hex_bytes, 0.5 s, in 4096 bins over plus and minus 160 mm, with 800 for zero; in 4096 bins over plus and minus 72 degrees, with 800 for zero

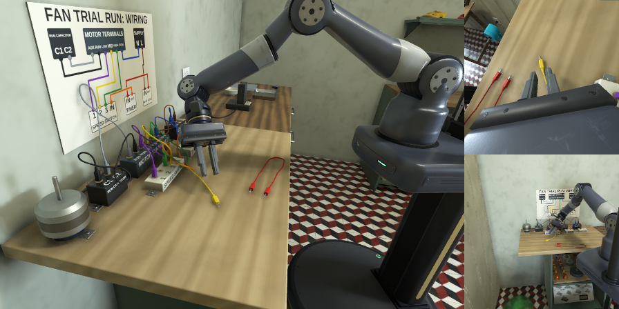R -35 328 566, 26 70 -66, -93 0 -37, 19. Base. Camera 388, 3 44 90, 100 -6 0

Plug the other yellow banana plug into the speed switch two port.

7FB7FBA997F380380DD2F800800800
